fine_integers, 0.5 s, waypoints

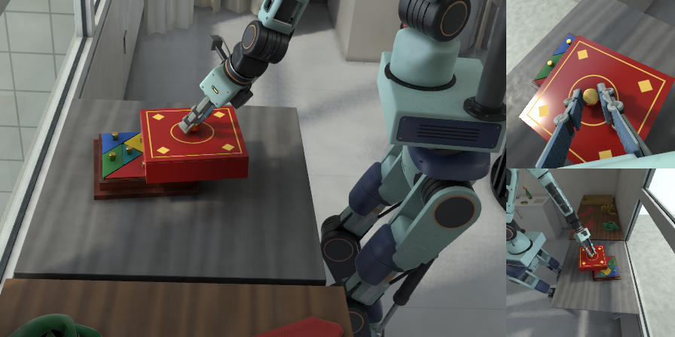R 496 89 155, 48 -32 -82, -53 -85 2, 27. Camera 366 1418 943, 0 -83 -56, -100 -5 7
49634,8868,15502,27226,-7796,8549,2686

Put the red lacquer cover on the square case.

58447,6829,14965,27184,-7795,8647,0
